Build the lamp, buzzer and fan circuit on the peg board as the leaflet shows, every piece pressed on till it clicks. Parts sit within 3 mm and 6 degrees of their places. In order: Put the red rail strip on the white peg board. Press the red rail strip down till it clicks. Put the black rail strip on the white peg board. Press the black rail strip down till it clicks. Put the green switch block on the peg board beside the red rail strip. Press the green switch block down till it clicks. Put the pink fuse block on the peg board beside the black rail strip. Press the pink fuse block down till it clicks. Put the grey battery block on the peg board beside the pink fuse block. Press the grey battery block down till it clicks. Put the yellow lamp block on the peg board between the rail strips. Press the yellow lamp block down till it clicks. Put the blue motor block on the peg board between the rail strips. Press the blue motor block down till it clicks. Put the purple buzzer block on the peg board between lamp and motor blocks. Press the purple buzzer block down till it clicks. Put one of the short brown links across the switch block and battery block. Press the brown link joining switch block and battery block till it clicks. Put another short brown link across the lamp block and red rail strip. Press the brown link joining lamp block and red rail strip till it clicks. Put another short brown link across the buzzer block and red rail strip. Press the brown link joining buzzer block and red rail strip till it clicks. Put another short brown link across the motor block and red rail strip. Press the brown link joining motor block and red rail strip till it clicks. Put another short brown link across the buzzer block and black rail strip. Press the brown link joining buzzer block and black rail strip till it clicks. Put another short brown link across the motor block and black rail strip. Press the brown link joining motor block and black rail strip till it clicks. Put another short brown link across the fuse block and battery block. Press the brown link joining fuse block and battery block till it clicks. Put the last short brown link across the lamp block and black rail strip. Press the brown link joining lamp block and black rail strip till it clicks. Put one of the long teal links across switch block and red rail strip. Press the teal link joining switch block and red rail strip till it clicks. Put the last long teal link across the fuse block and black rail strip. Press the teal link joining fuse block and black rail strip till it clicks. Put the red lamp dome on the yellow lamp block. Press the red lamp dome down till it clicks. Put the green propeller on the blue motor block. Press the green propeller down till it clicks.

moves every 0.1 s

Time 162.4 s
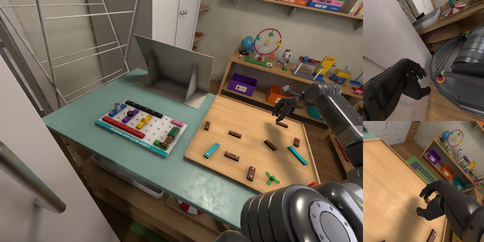C541 R631602385499600499528501596030t515525624i524570626m507570625r490540566l479539560e619564285 L464702167508599515521513403031t515477624i521430626m504430625r488429622l472427609e486590110 E455534

R548501520500517499500
R537503516501510498500
R523507510
R511507506
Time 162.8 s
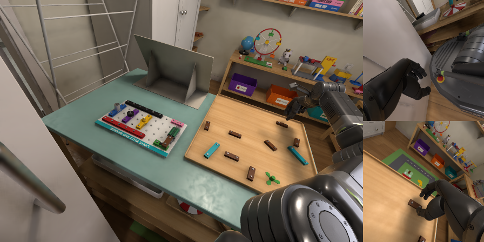C542 R647604391499600500544501590030t515525624i524570626m507570625r490540566l479539560e615562295 L464702167508599515521513403031t515477624i521430626m504430625r488429622l472427609e486590110 E455534

hold
R498499501500500500500
hold
hold
